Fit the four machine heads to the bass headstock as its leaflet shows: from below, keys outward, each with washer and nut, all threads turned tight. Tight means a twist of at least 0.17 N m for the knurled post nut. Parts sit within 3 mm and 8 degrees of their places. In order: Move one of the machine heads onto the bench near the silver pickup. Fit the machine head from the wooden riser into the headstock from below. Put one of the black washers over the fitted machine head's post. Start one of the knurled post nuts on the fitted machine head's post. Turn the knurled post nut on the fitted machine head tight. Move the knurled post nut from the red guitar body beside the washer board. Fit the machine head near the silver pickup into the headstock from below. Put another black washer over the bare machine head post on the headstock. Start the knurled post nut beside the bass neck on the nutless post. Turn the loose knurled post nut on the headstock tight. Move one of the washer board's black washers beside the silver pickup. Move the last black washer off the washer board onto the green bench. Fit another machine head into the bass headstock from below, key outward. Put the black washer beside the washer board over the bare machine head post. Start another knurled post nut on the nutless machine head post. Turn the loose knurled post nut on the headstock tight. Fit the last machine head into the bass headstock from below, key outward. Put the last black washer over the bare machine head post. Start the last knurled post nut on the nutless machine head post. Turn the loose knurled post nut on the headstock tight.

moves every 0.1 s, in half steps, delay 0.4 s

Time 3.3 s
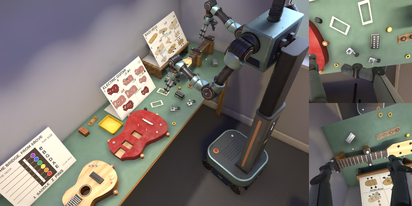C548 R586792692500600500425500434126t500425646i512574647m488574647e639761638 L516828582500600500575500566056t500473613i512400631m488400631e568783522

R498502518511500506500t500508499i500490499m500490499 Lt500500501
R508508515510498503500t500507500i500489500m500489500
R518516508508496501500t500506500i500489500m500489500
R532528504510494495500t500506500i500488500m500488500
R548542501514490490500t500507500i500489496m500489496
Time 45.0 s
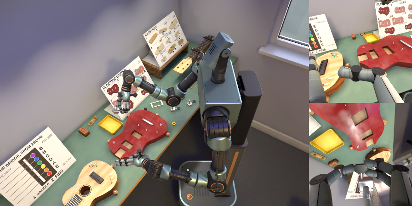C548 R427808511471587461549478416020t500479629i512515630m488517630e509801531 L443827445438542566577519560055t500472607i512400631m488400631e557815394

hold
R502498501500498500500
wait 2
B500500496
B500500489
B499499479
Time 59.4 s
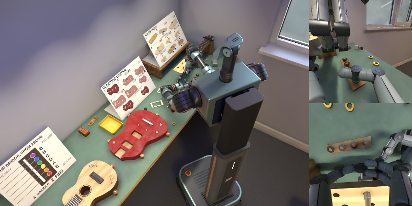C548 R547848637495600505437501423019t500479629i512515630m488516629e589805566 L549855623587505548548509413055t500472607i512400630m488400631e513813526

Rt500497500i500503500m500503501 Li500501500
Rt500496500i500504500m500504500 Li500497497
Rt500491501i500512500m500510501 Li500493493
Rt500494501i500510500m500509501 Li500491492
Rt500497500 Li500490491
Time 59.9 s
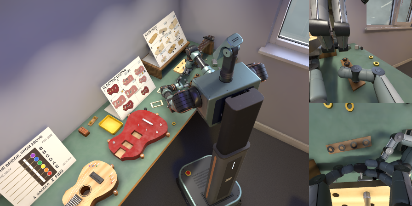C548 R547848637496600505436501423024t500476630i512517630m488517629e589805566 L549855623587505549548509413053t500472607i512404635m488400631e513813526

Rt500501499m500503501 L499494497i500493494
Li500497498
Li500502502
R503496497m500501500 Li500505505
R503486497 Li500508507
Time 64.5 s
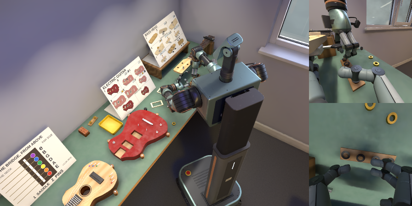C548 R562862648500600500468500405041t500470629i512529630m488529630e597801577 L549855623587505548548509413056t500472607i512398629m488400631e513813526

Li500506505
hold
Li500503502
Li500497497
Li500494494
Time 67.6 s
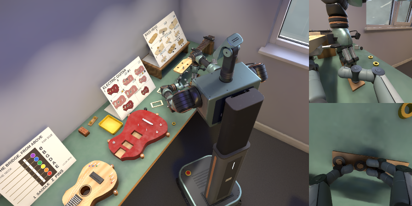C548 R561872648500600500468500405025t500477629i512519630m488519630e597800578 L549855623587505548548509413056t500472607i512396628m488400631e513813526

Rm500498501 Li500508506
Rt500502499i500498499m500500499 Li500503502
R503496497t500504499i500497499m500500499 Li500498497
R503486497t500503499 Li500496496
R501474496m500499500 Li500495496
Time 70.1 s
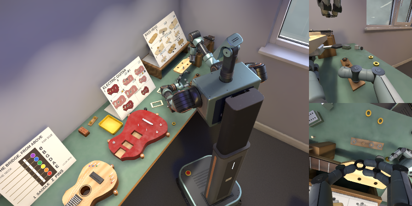C548 R554827651502600505470505405015t500481630i512515631m488511630e590790581 L549854623587505548548509413055t500472607i512399630m488400631e513813526

R462500488503494505500 Li500496496
R473496491503496505500 Li500494494
R491496495503498503500 Li500496495
Li500497497
Li500494495
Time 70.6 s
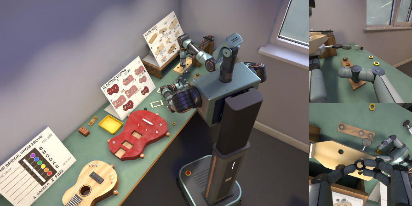C548 R535832644503600498479499402015t500481630i512515631m488511630e581778581 L548854623587505549548509413053t500472607i512404635m488400631e513813525

Li500493495
Li500496497
hold
Li500499500
Li500500501
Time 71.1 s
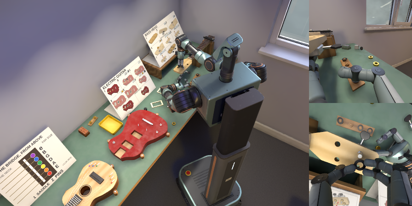C548 R531831644501600500481500402015t500481630i512515631m488511630e579777580 L549855622587505548548509413054t500472607i512401631m488400631e513813526

Li500501501
Li500503502
Li500501500
hold
R504496493
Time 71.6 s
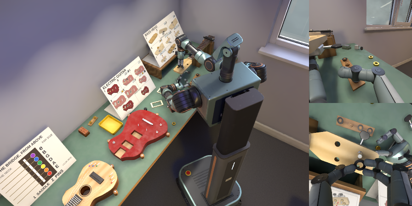C548 R531831644500600500481500402015t500481630i512515631m488511630e579777580 L549855623587505548548509413055t500472607i512399631m488400631e513813526

Li500499499
Li500498499
Li500499500
Li500501501
Li500500501
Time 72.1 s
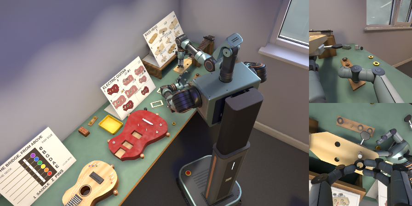C548 R531831644500600500481500402015t500481630i512515631m488511630e579778580 L549854623587505548548509413054t500472607i512401631m488400631e513813526

R508500494501500498500
R517504493501500496500
R521506492500500494500 Li500497497
R520506492500500494500 Li500494494
R513506494501500496500
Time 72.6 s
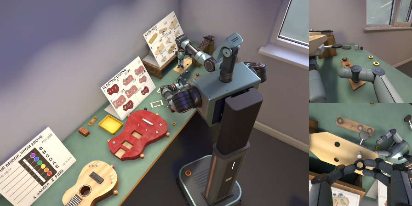C548 R531831644501600500481500402015t500481630i512515631m488511630e579778580 L549854623587505548548509413055t500472607i512400631m488400631e513813526

R506508494501500498500 Li500494494
R504510495 Li500494494
R503512497 Li500494494
R503516497 Li500494494
R501518496 Li500494494
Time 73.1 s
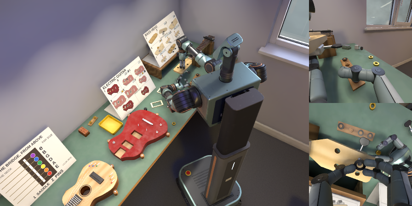C548 R535834643505600501481502402015t500481630i512515631m488511630e580782578 L549855623587505548548509413055t500472607i512399631m488400631e513813526

R501516496
R501510496 Li500495495
R504506495 Li500497496
hold
R501498496
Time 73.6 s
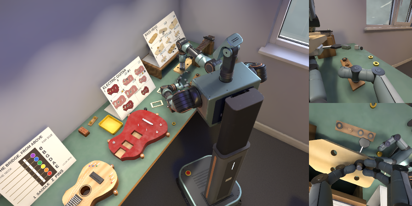C548 R535838643505600500481501402015t500481630i512515631m488511630e580782578 L549855622587505548548509413056t500472607i512397629m488400631e513813526

Li500494494
Li500494494
hold
Li500498498
Ri500497499 Li500500499
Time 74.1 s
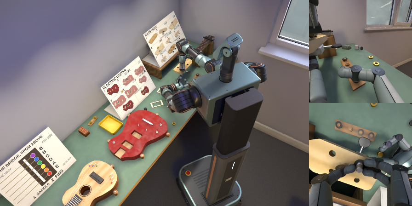C548 R535840643505600500481501402015t500481630i512515631m488511630e580782578 L549854623587505548548509413056t500472607i512398630m488400631e513813526

Rt500501499i500499499m500499499
Rt500499500i500501500m500501500 Li500501500
Rt500498500i500502500m500502500 Li500501500
Rt500497500i500503500m500504500 Li500502503
Rt500495500i500505500m500507500 Li500505505
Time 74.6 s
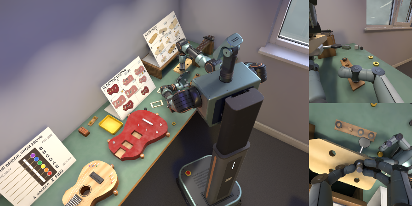C548 R535840643505600500481501402015t500481630i512515631m488511630e580782578 L549855623587505548548509413056t500472607i512397629m488400631e513813526

Rt500493500i500509500m500512500 Li500506506
Rt500495500 Li500507506
hold
Rm500503500 Li500503502
Li500494494
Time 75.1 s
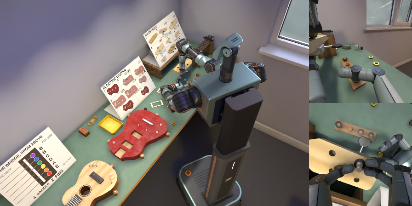C548 R535840643505600500481501402024t500477630i512519631m488517630e580782578 L548854623587505549548509413055t500472607i512400631m488400631e513813526

Li500493494
Li500493494
R504488495 Li500494494
R501478496 Li500494494
R499468496 Lt500500501i500494494
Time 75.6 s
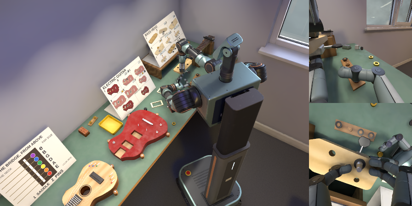C548 R535840643505600500481501402035t500473630i512525631m488525630e580782578 L549854623587505549548509413053t500472607i512404635m488400631e513813525

R499460496
R504460499503500499500
R509466505504498499500
R518468514510498501500 Lt500500499
R534468524515500501500
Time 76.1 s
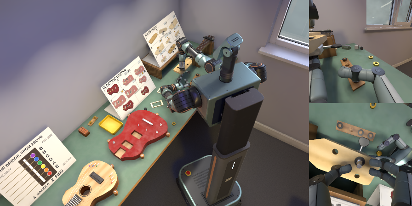C548 R535835643505600500481501402035t500473630i512525631m488525630e580782578 L549855623587505548548509413054t500472607i512401632m488400631e513813526

R553480524516506503500
R570496517513510504500
R583526497506512506500
R585552479502514507500
R583572459496510507500
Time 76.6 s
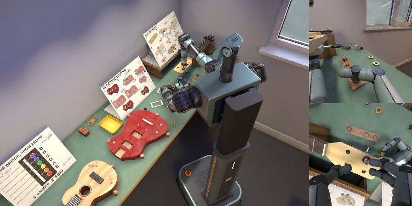C548 R540826647505600509481509402035t500473630i512525631m488525630e581784578 L549854623587505548548509413054t500472607i512401632m488400631e513813526

R576580447492504504500
R566582439491498501500
R560584431489492501500 Li500494494
R552576431489488501500
R544564434492484499500
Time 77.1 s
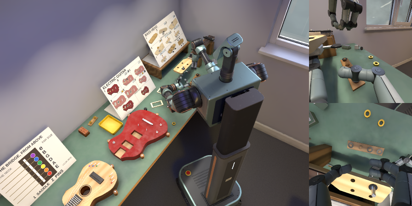C548 R561838643500599511471510405035t500473630i512525631m488525630e593805571 L549854623587505548548509413054t500472607i512401632m488400631e513813526

R536554442494484498500
R529542450494486498500
R521530463494490498500
R514518475496492499500
R507508485
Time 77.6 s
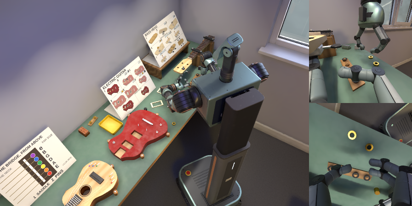C548 R575859626498600503481503402035t500473630i512525631m488525630e606821556 L549854623587505548548509413054t500472607i512400632m488400631e513813526

hold
hold
hold
hold
hold
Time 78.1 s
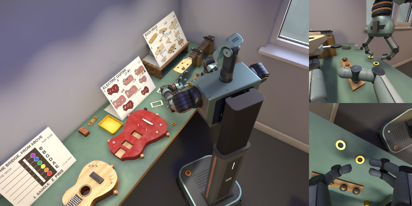C548 R579865619499600500488500401035t500473630i512525631m488525630e611825548 L549854623587505548548509413054t500472607i512400632m488400631e513813526

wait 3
R498498499
hold
R498498499
hold
hold
R503516499501500498500
R503534499
R503540497
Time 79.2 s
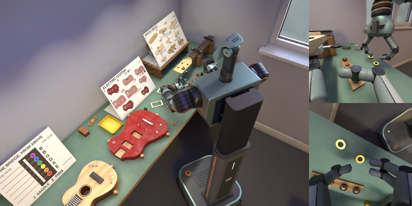C548 R578865619499600500488500401035t500473630i512525631m488525630e610825549 L549854623587505548548509413054t500472607i512400632m488400631e513813526

R503536499
R501526498
R499518497
R499508497
hold
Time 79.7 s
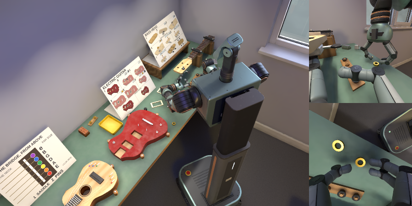C548 R579871619500600500488500401035t500473630i512525631m488525630e611826548 L549854623587505548548509413054t500472607i512400632m488400631e513813526

Li500494494
hold
Rt500506500i500496500m500496500
Ri500495500 Li500494494
Rm500495500
Ri500496500m500496500
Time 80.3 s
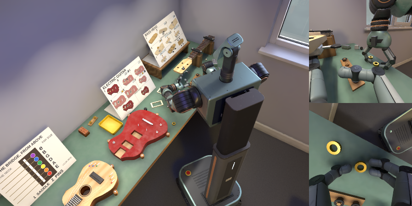C548 R579875620500600500488500401035t500473629i512525630m488525630e611826547 L549854622587505548548509413055t500472607i512400632m488400631e513813526

Rt500502501i500496501m500496501
R501500496t500502500i500496500m500496500
Rt500503500i500495500m500495500
Rt500503500i500495500m500495500
Rt500501500i500498500m500495500
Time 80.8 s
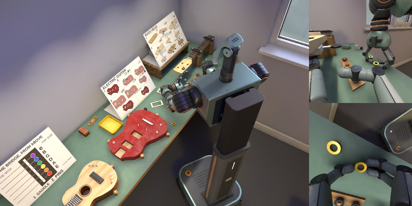C548 R579875620500600500488500401024t500479629i512520630m488520630e611826547 L549854622587505548548509413055t500472607i512400632m488400631e513813526

Rt500498500i500501500m500495500
Rt500501500i500499500m500500499
Rt500503498i500497499m500499499
R501500498
R501490498t500504499
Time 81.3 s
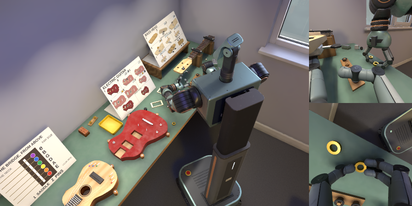C548 R579875620500600500488500401018t500481629i512516631m488514631e611826547 L549854622587505548548509413055t500472607i512400632m488400631e513813526

R501480498
R501466498
R499456497
R498456499
R497462501501498498500
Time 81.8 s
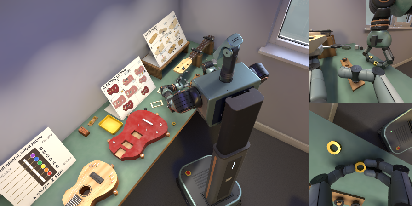C548 R579874620500600500488500401017t500481629i512516630m488514630e611826547 L549854623587505548548509413055t500472607i512400632m488400631e513813526

R494472506503494497500
R487474515503490497500
R478468529504486495500
R468456540507484492500
R454438552508484490500
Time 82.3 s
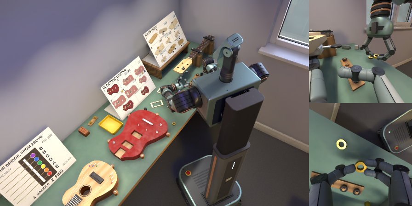C548 R578865620501600500489501401017t500481629i512516631m488514630e610825549 L549854623587505548548509413055t500472607i512400632m488400631e513813526

R447424554505490491500 Li500494494
R438414554504494495500
R432410547
R424414540500494500500
R414424531499486504500
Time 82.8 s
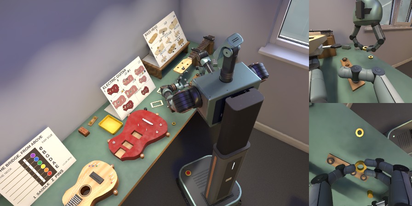C548 R570853631507600505502505400017t500481629i512516631m488514630e601818557 L549854623587505548548509413055t500472607i512400632m488400631e513813526

R410448517496474507500
R410470505495466509500
R424488494497464510500
R437500488498466508500
R458506488498476506500
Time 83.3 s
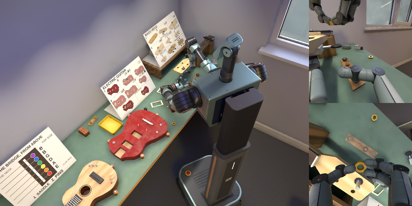C548 R550833642507600506511505401017t500481629i512516631m488514630e587798572 L549855623587505548548509413055t500472607i512400631m488400631e513813526

R475504492499484504500
R489502494
R499498496501498503500
Li500494494
R503498497
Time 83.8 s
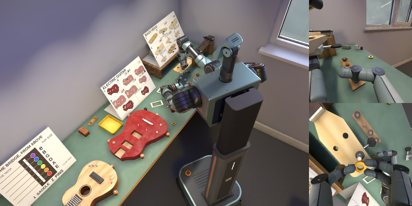C548 R533831641500600503537503407017t500481629i512516631m488514630e580785576 L549854623587505548548509413055t500472607i512400631m488400631e513813526

hold
Li500494494
Ri500496498m500497498
hold
hold
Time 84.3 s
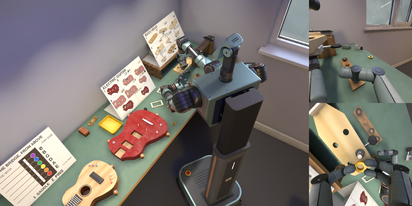C548 R532832641499600503539503408017t500481629i512516631m488514630e579785576 L549854623587505548548509413055t500472607i512400631m488400631e513813526

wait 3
R504496495
hold
R501498496
hold
R503498499 Li500494494
R512500502497500497500
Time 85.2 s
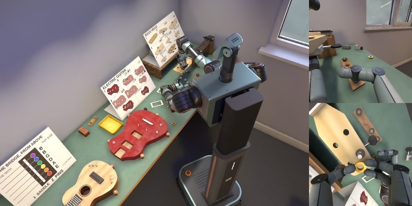C548 R532832641499600503539503408017t500481629i512516630m488514630e579785576 L549855623587505548548509413055t500472607i512399631m488400631e513813526

R519504506496500494500
R519504506497500495500
R516506503497500495500 Li500494494
R511506499
R505508497 Li500494494
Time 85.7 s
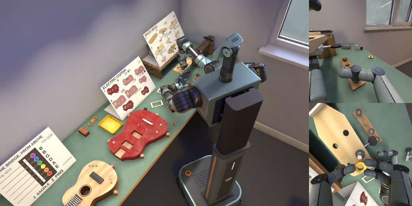C548 R533832642500600502539502408017t500481629i512516630m488514630e580785576 L549854622587505548548509413055t500472607i512399631m488400631e513813526

R501514496
R501514496 Li500494494
R501514496 Li500494494
R501514496 Li500494494
R501510496
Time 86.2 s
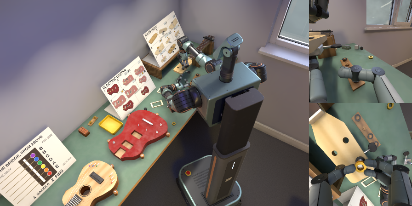C548 R536834643503600500539499408017t500481629i512516630m488514630e581783578 L549855623587505548548509413055t500472607i512399630m488400631e513813526

R501504496501500503500 Li500495495
R501500496501500504500
R501500496500498506500
hold
Li500497496
